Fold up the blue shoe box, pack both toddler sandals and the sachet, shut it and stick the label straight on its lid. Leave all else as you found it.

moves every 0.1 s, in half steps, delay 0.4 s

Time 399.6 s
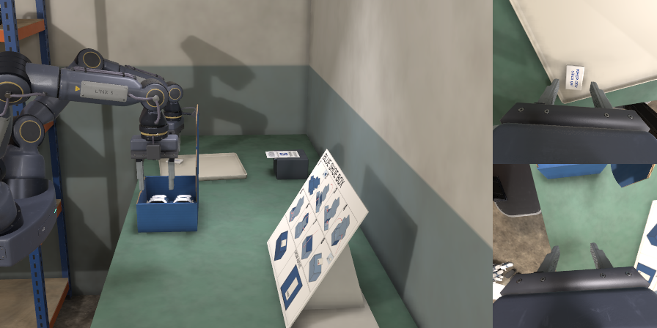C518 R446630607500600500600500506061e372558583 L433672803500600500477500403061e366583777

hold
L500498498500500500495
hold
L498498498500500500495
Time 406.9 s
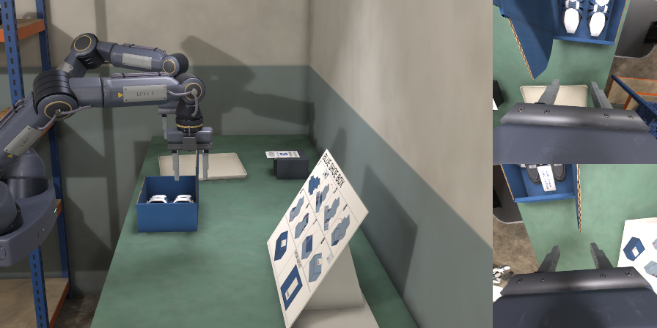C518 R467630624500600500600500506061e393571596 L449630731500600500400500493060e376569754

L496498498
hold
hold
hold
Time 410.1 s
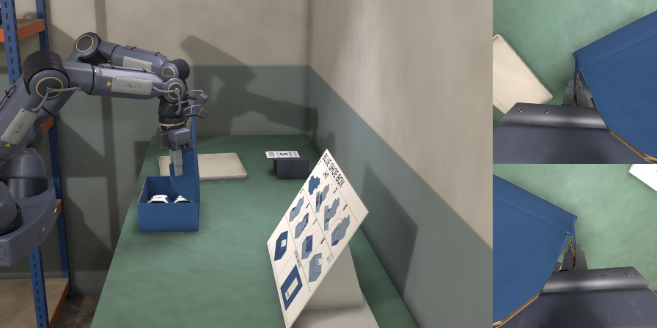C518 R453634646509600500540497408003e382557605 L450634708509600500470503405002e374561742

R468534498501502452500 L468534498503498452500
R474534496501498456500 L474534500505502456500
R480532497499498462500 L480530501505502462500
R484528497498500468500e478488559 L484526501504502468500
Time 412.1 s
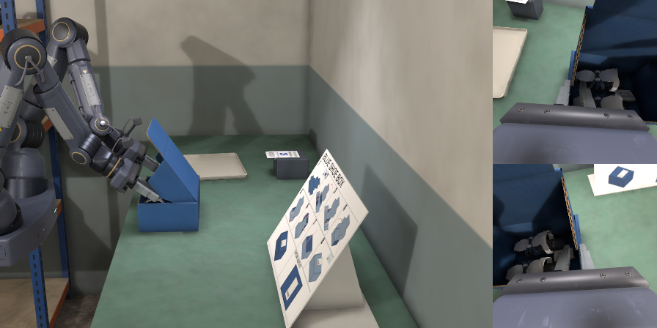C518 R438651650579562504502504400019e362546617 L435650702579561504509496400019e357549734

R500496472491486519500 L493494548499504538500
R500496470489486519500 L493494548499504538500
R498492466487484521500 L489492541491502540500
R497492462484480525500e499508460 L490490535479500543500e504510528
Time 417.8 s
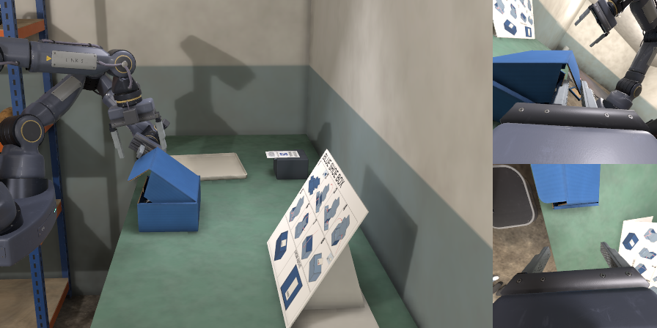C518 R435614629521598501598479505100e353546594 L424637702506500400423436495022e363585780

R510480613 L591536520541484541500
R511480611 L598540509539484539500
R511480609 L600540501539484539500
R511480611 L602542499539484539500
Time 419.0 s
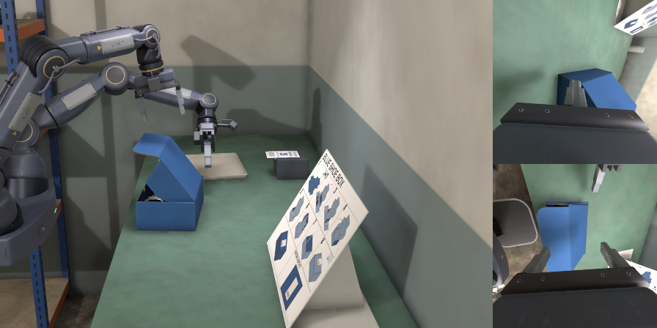C518 R442605687521598501598479505100e377554629 L472653716505571429504429430000e394589749

R498498498
hold
hold
L498496498
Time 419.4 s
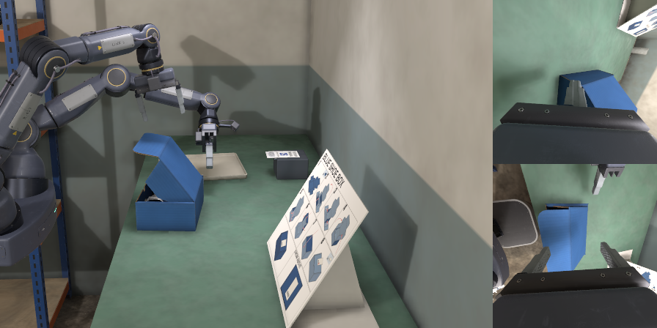C518 R442604687521598501598479506100e377554628 L472653716504571429505429429000e394589749

R498496496
hold
hold
L496498500
hold
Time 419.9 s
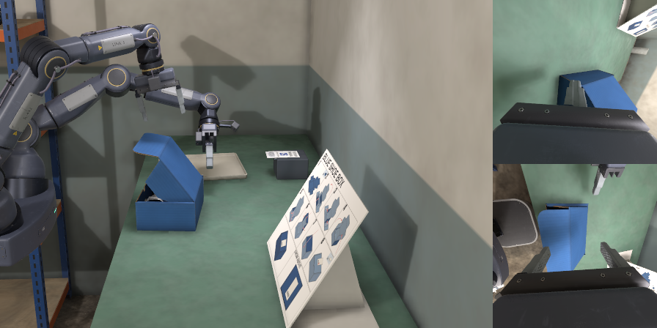C518 R442604687521598501598479506100e377554628 L472653716504571429504429429000e394589749

R496508500500502500500 L499508486500502500500
R496532502500506500500 L501538454500508500500
R496554506500510500500 L497562426500512500500
R498564506500512500500 L486572413500512500500
R490564505500510498500 L479558430500508498500
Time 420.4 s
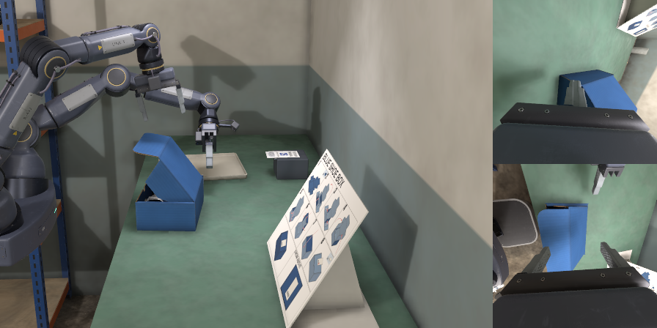C518 R442604687521598501598479506100e377554628 L471653716504571429504429429000e394589749

R476566502 L485530461
R464566500502502500500
R464562500
R468560498500500500500
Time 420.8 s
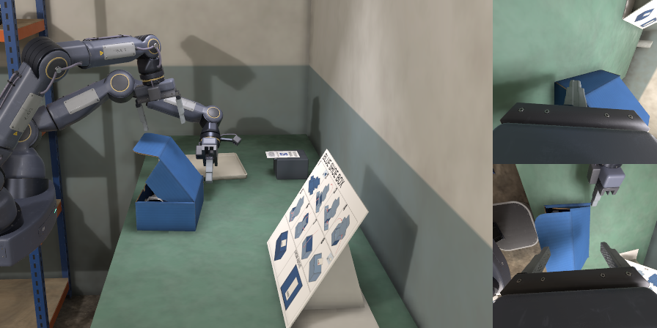C518 R441615688521598499598479499100e377555629 L470665702499570429499429430000e398594744

R472560498
R480554499
R494542498
R506532498
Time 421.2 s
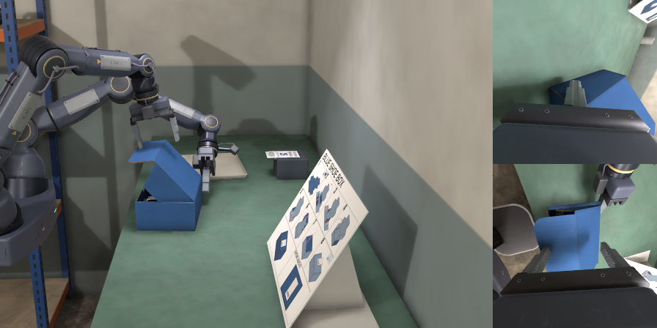C518 R435629689521598500598479497100e376554628 L469667699499570429498429430000e398594744

R514526497
R516526497
R518522497
R520520497
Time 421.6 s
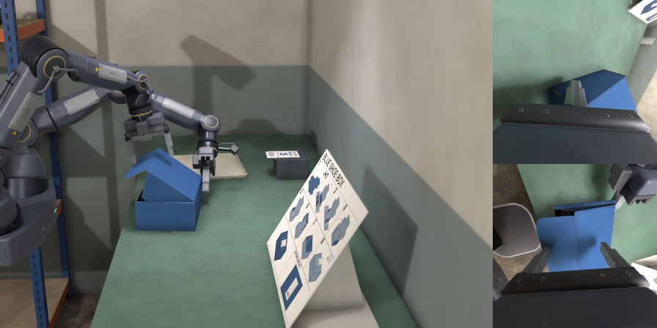C518 R432639689521598499598479498100e377555629 L469667699499570429498429430000e398594744

R520516497
R520514497
R518512497
R514510497
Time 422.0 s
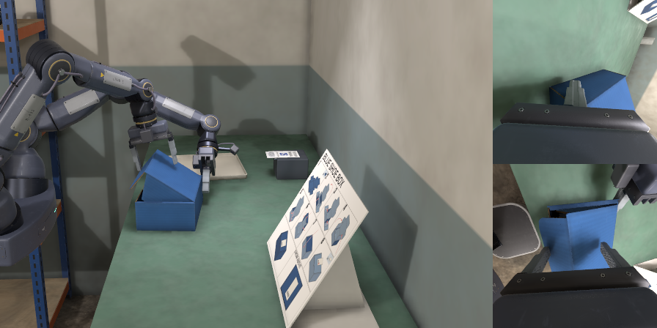C518 R436644688520598499598479498100e381557631 L469667699499570429498429430000e398594744

R506508498
R500508498500500502500
R498516498501500508500
R496524498501500510500
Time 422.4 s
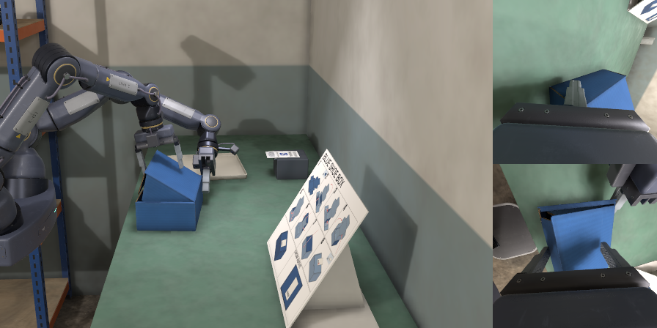C518 R440647688520598499598480498100e383560632 L469667699499570429498429430000e398594744

R494524498
R494516500
R494512498498500498500
hold
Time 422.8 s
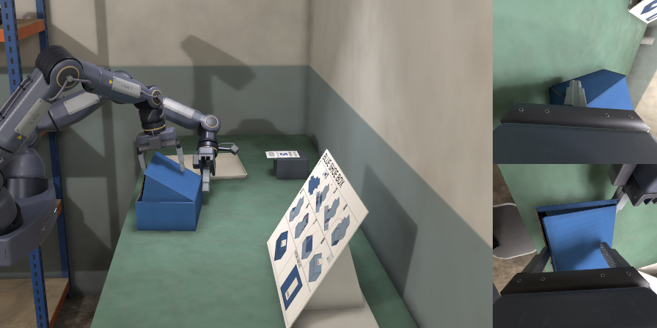C518 R440649688516599500599484498100e386562632 L469667699499570429498429430000e398594744

R496506498500500502500
hold
R496504498500500504509
R494502500499500508500
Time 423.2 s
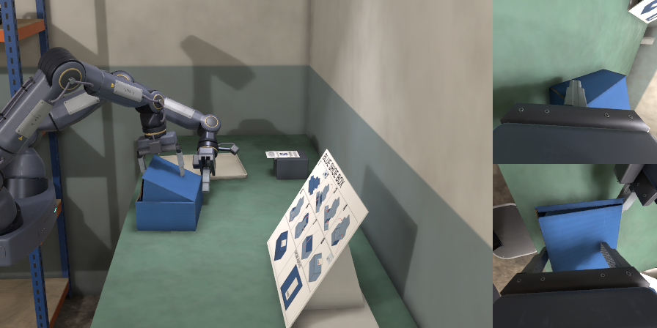C518 R440652688517599499598483498101e385561632 L469667699499570429498429430000e398594744

R492502499501500514500
R486504499501500518500
R486508499501500522500 L501488512
R484512499500500528500 L515462547
R486514499500500530500 L523438580
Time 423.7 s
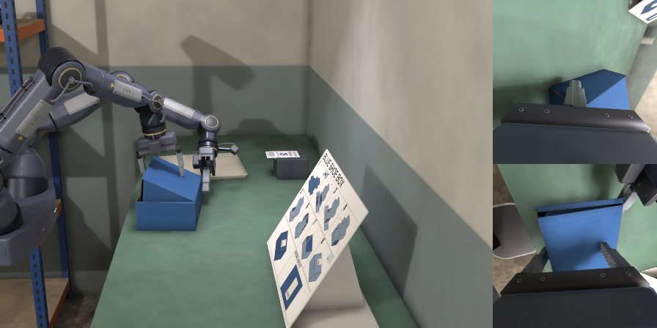C518 R439652688515599499599485498102e386562632 L469667699499570429498429430000e398594744

R490514499500500530500 L518428593
R492514499500500526500 L514432583506490502530
R492520499501500522500 L528450562519460509500
R490526497501500518500 L543466539531432514500
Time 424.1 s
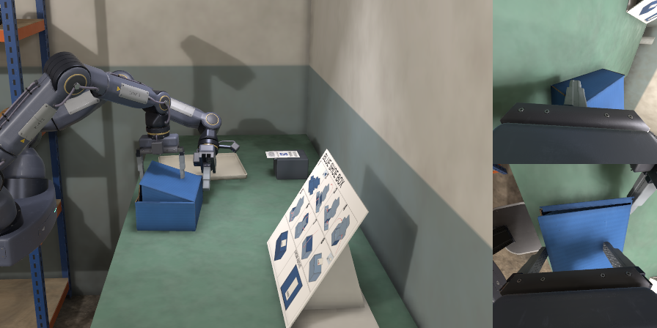C518 R438653688500600500600500497110e391567632 L471663705499571429498429429000e398595746

R490528497 L552472534538420509500
R490512495 L552474536538420501500
R492470493499498508500 L549476539537424488500
R501432480500498502460 L545476541536426478500
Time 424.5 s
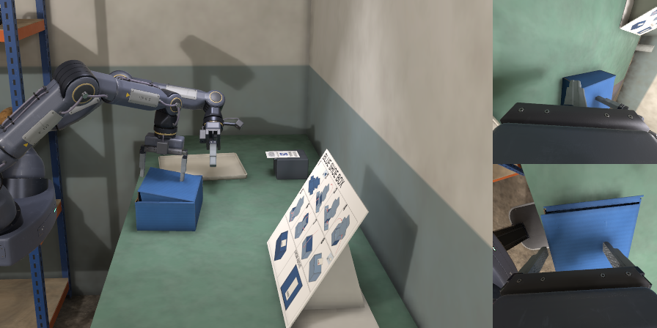C518 R438652688489599500599511497109e394570633 L476651721508577436514436425000e395588746

R521412453500500494460 L537474541532428468500
R539426426501500490460 L533476540527434460500
R552442411499500490500 L531482544521440453500
R554450411499500488460 L527486548515448449500
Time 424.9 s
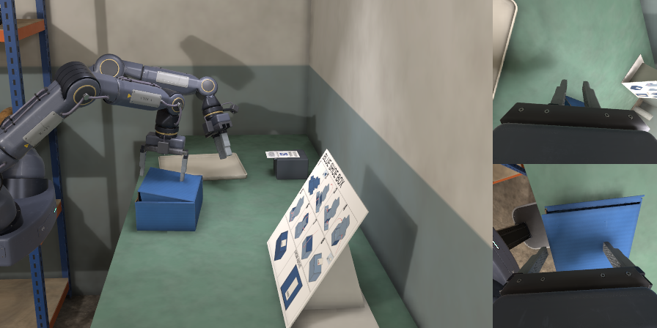C518 R438648688487599500599513498110e393569631 L487647729536588471555454431030e389574736

R554450409499500486460 L523488552510454443500
R547458421499500488460 L516488553504462440500
R525478456498500494460 L512490555496472444500
R507494486500500498460 L508496559490480445500
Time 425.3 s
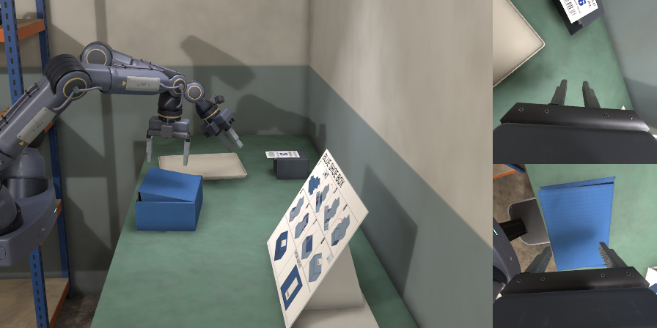C518 R446634673494600500600506498079e390564622 L494642738565576508569446452030e385566721

R498498500500500500463 L503500566483488449500
L500502562477498456500
L498500566471508462500
L496498564464516467500
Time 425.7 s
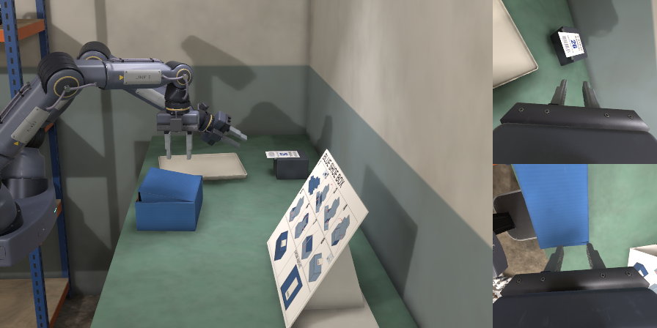C518 R454627660500600500600500498030e389563617 L498640749585545527552421468030e388569714

L496498564462522473500e479542637
L494498556465522480500e479540607
R498500500 L494500532481514491500e488528559
hold
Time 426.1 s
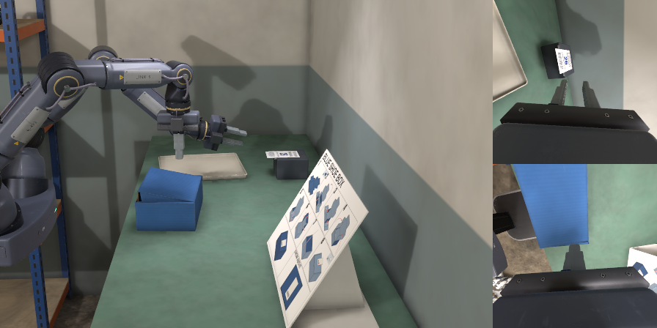C518 R454627660500600500600500498000e389563617 L499641762595522521526405484030e388574739

hold
L498498498500500500500
R497512508500500504540
R498542530501500516540
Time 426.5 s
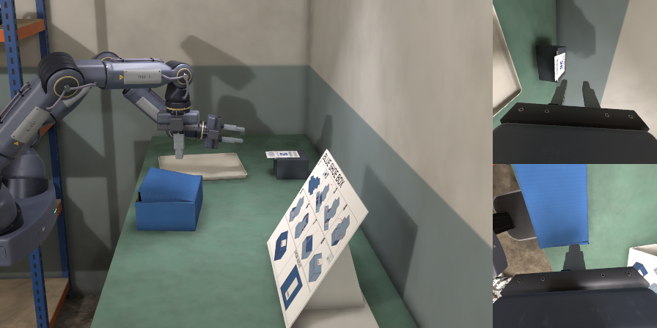C518 R454627661500600500600500498000e389563617 L498641772599514506514401501030e385579753

R498568552500500526540
R500580560500498532540
R498582556502498530540
R495588540502500522540
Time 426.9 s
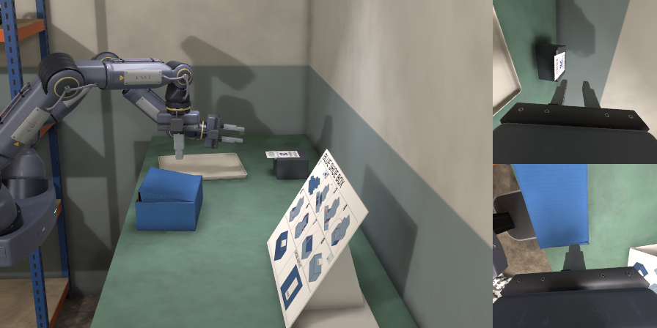C518 R454629662497600500600503498000e392566620 L498641772599514506514401501030e385579753

R492582524501500512540
R491556509500500504540 L498496498
R494530502500500500535
R494540500
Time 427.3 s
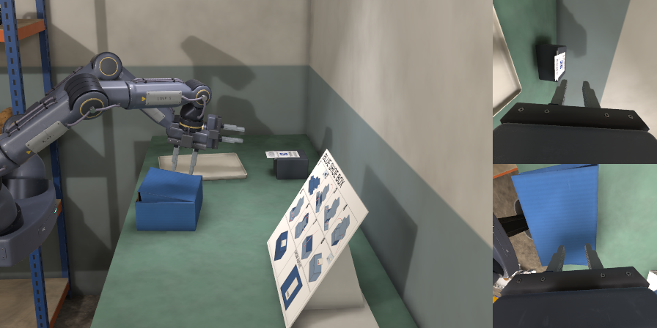C518 R455646674476597500597524499054e403584632 L498641772599514506514401501030e385579753

R494544500
hold
R494544500
hold
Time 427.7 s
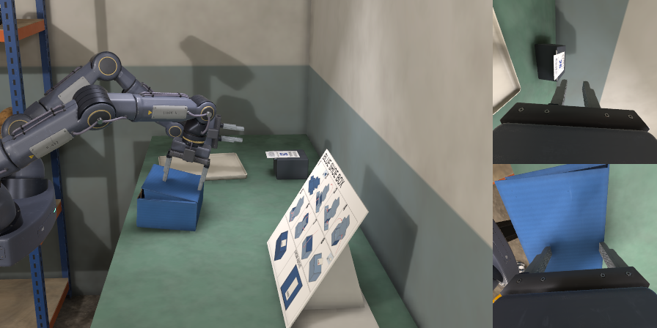C518 R454652676476597500597524498106e404585632 L498640771599514506514401501030e385579753

hold
R494518500
R496496500
R500480500
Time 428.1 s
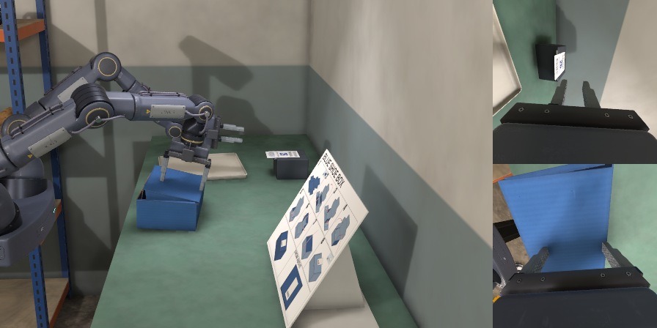C518 R454653676477597500597523498106e404584632 L498641771599514506514401501030e385579753

R502470500
R498474498
R496488498
hold
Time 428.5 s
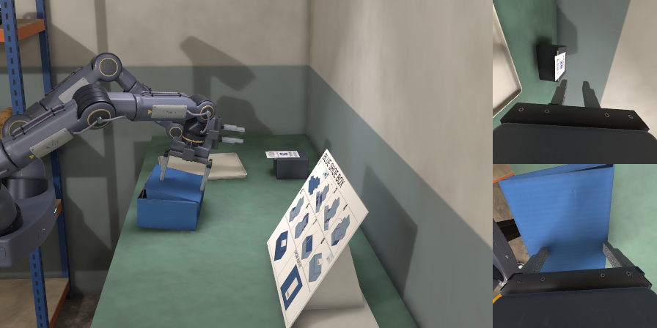C518 R454652676474597500597526498110e404586633 L499642772599514507514401501030e385579753

hold
hold
hold
R506506498500498500500
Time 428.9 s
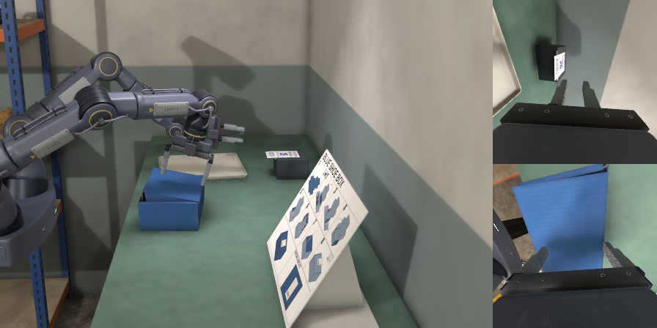C518 R454648676473596500596527499110e404586634 L498641772599514506514401501030e385579753

R514516499
R510528499500498500500
R500534498
R494530498
R494524496
R496518498
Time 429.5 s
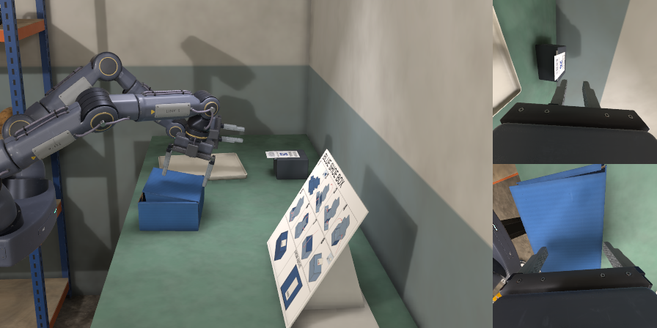C518 R456650676473596500596527499110e405589635 L498641772599514506514401501030e385579753

R496522498
R496522498
hold
hold
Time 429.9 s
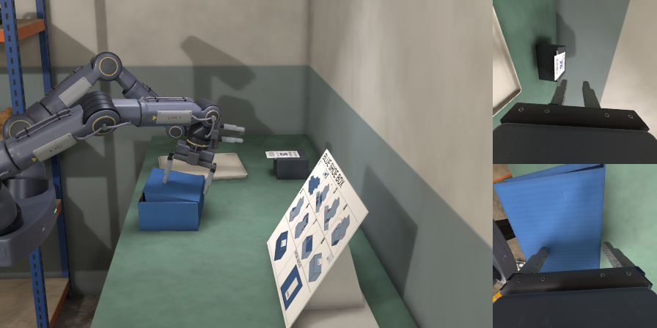C518 R456655676472596500596528500110e406590635 L498641772599514506514401501030e385579753

R500520496
L494496494
R500514496 L466494466
R500506496 L433490431500502500500
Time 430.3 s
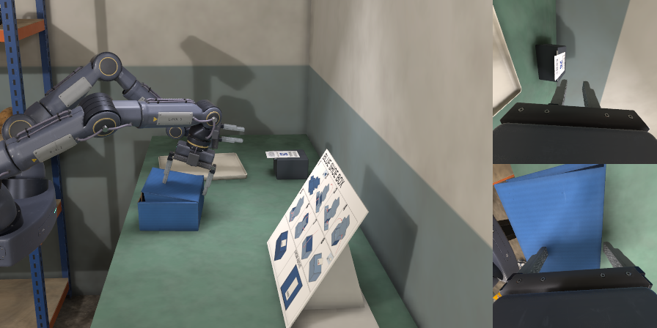C518 R455656676470595500595530500110e406591635 L498641772599514506514401501030e385579753

R498500498 L412486412500504502500
R498496498 L408484410500504502500
R498496498 L406484407
L408486410500504502500
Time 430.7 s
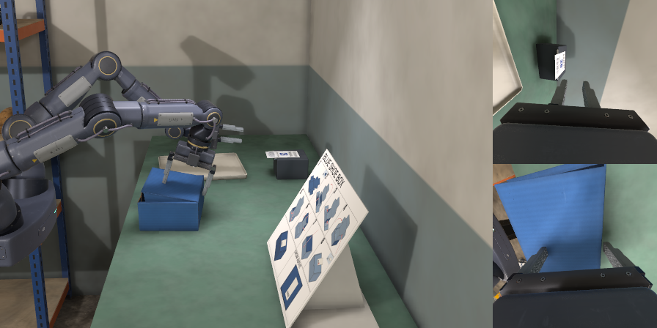C518 R455656676469595500595531500110e406591635 L494641767599514506514401501030e382574751

L408488408e466456470
R498498498 L406488405500504502500e468462468
L408490406e470468470
L410490406502504500500e472474472
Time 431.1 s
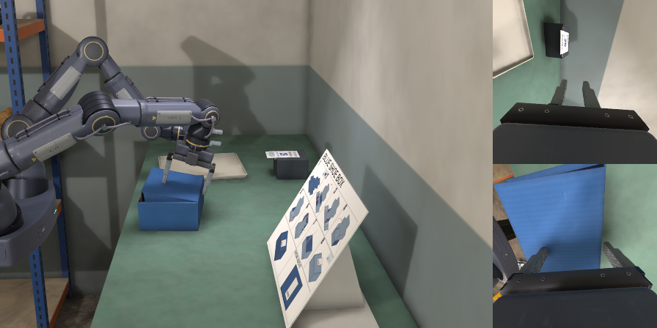C518 R455655676472596500596528500110e406589634 L475638749599515504515401501030e373562746

L414492402e482478467
L419492400500502500500e495484462
L423496397e507492452
L425500393500502498500e520498439
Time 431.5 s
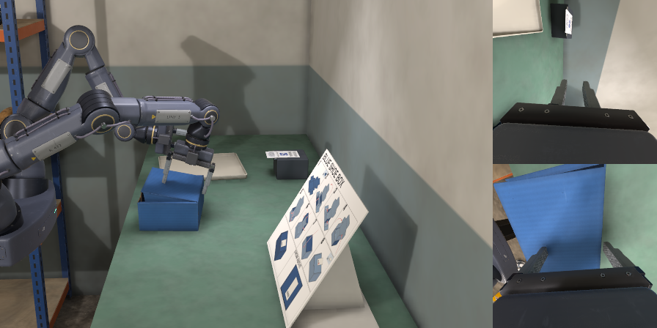C518 R455655676473596500596527500110e405589634 L456636731599517502517401501030e366555740

L431504391
L431504389500500496500
L435508393500498494500
L437518395501494490500
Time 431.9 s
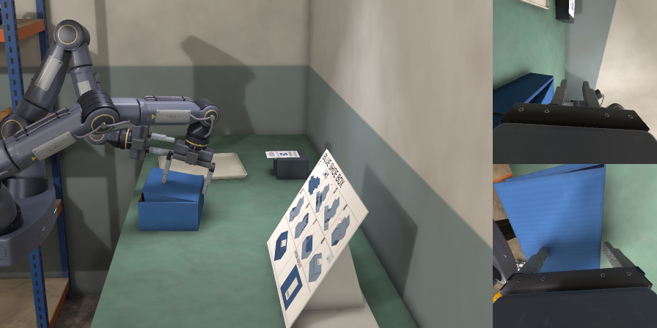C518 R455655676473596500596527500110e405589634 L440635710599517501517401500030e366552731

L459538423499486484500e555566337
L481560453500478476500e549596311
L494566472502476472500e528608319
L495544484501486480500e510576386
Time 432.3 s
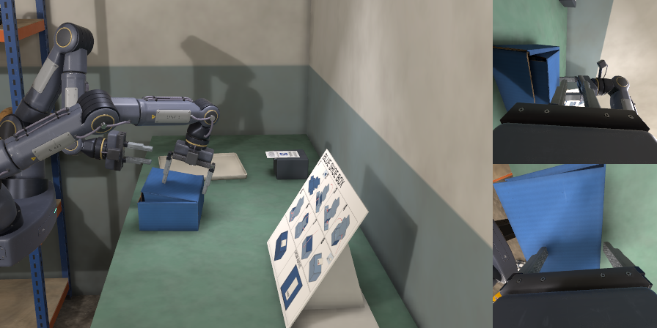C518 R455655676473596500596527500110e405589634 L426637688599514501514401500030e374556710

L496516494501494492500
L498500504
hold
hold
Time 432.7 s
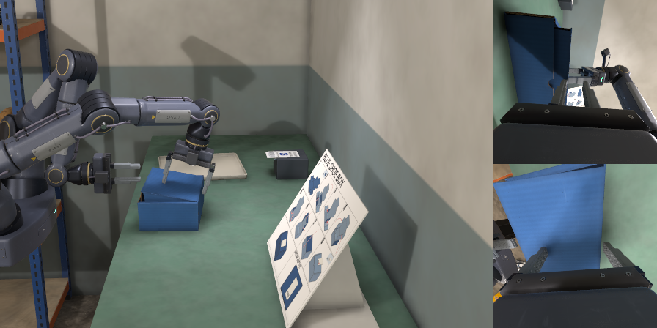C518 R455655676473596500596527500110e405589634 L423648679599498515498400500030e380575677

hold
hold
R498500502 L500500502
hold
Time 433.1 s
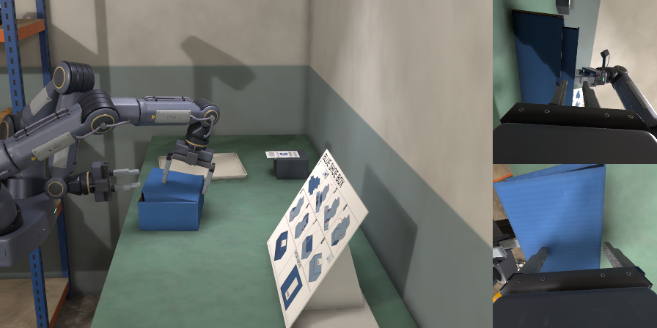C518 R455655676473596500596527500110e405589634 L422649679599496516496400500030e380575676

hold
L498500500
hold
L504502500e496500496
L514504499e489500485
L520506497e489500483
L520502497
L516500501
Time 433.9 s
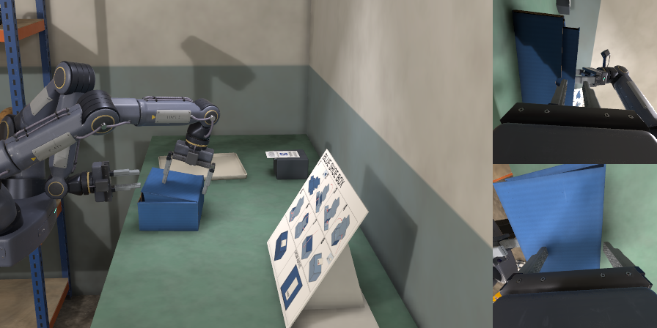C518 R455655676473596500596527500110e406589635 L423649679599496516496400500030e380575676

L514498501
L512498501
hold
hold
